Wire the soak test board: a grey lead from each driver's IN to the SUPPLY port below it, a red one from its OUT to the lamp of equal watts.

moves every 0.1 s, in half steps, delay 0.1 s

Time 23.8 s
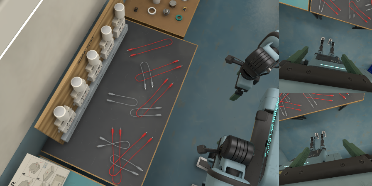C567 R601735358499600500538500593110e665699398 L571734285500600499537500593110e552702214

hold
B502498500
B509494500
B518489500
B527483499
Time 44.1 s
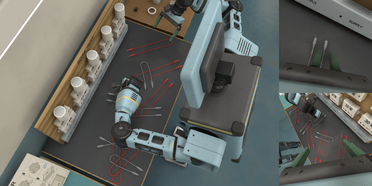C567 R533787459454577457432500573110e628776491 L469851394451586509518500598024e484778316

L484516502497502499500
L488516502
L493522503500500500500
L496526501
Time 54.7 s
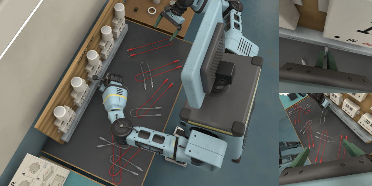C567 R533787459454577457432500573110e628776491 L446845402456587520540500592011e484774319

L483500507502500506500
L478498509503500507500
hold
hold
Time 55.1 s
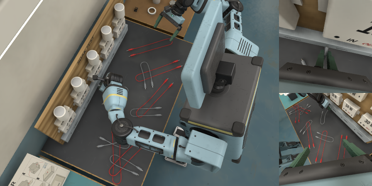C567 R534786458454577457432500573110e628776491 L446845402455587520540500592011e484774319

L488498502501500504500
L497500499501500502500
hold
hold
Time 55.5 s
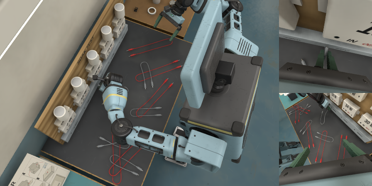C567 R533787459454577457432500573110e628776491 L446845402455587520540500592011e484774319

hold
L487498505504500509500
L478498509508500514500
L476498509507500512500
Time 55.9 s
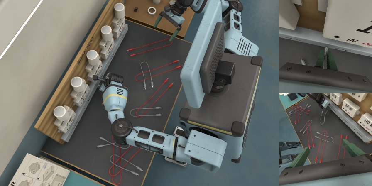C567 R533787459454577457432500573110e628776491 L446845403453586520540500592011e484774319

hold
L488498502501500504500
L497500499501500502500
L499500498
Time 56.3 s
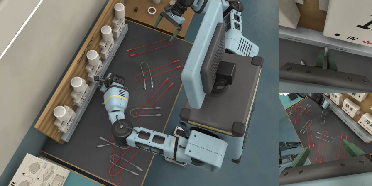C567 R533787459454577457432500573110e628776491 L445845403451584522540500592011e484775318

hold
Le500492504
hold
hold
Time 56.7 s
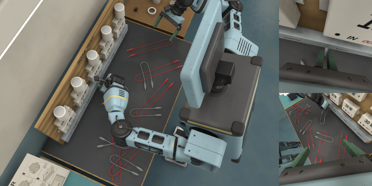C567 R533787459454577457432500573110e628776491 L445845403450584522540499592011e483774318

L489496504497500493500
L479494508495500487500
L478494509496500491500
L479496506
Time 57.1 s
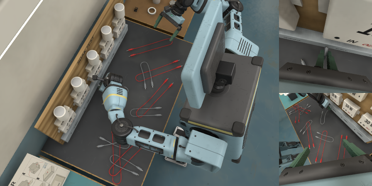C567 R534787458454577457432500573110e628776491 L445845403456588520540499592011e484774320

L490498502501500504500
L505500496500500500500
L507500495
hold
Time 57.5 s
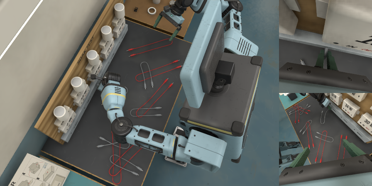C567 R533787459454577457432500573110e628776491 L444845403458589519540499592011e484773320

hold
L507500497497498499513
hold
L504500499500500500500
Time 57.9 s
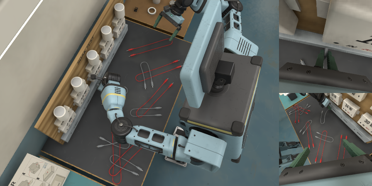C567 R533787459454577457432500573110e628776491 L445845403458589519540500592019e484773320

hold
L504496499
L511482496
L525468488500502500500
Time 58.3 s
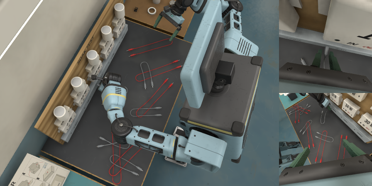C567 R533787459454577457432500573110e628776491 L446845402458589519540500592024e484773319

L540456482500504500500
L541454478500514500500
L533466474500530500500e486470448
L517480472501544502500e487476439
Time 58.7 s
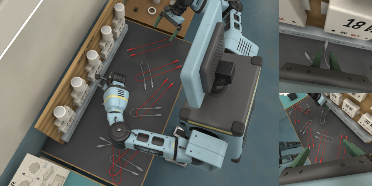C567 R533787459454577457432500573110e628776491 L453836399458589521544500590024e481768312

L505490474501554502500e491488437
L499498475501560502500e495496438
L497504475501562502500e497498443
L498510473501562502500e499504449
